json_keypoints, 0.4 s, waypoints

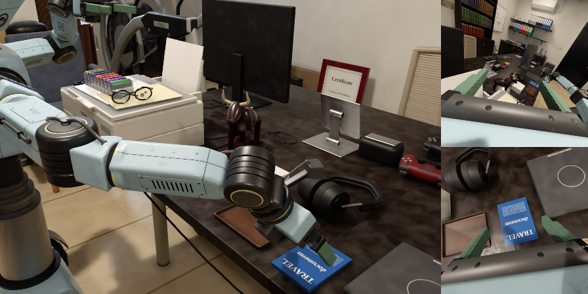R 340 -817 71, 60 -4 -80, -6 -100 0, 110. L 384 -66 397, 49 -87 -7, -87 -49 9, 110. Camera -118 -1162 509, 56 71 -42, 78 -62 0
{"right": {"points": [267.4, -812.1, 166.2, 343.6, -751.9, 70.3, 335.9, -881.6, 70.8]}, "left": {"points": [325.2, 38.6, 405.6, 327.4, -97.9, 402.9, 440.0, -33.8, 391.5]}}

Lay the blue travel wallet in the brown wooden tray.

{"right": {"points": [278.4, -814.4, 151.2, 354.3, -757.1, 55.3, 347.1, -880.9, 55.7]}, "left": {"points": [326.1, 38.2, 405.0, 328.4, -98.3, 402.4, 440.9, -34.2, 390.9]}}
